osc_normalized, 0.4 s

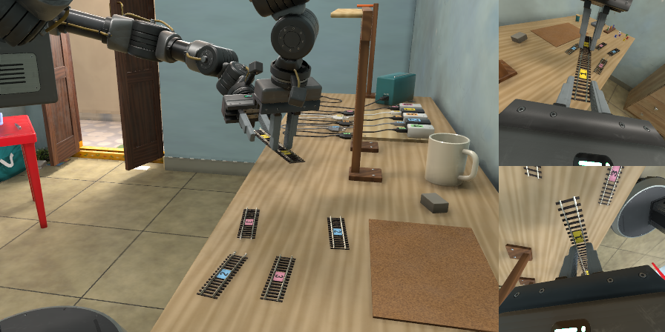R 485 -431 117, 4 24 -97, -98 18 0, 18. L 507 -312 101, -18 -91 -38, -98 19 1, 29. Camera 24 -1162 376, 45 83 -33, 88 -47 0

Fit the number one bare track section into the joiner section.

[-0.003, 0.003, 0.001, 0.000, 0.000, 0.000, 1.00, 0.000, 0.005, 0.010, 0.000, 0.000, 0.000, 0.25]
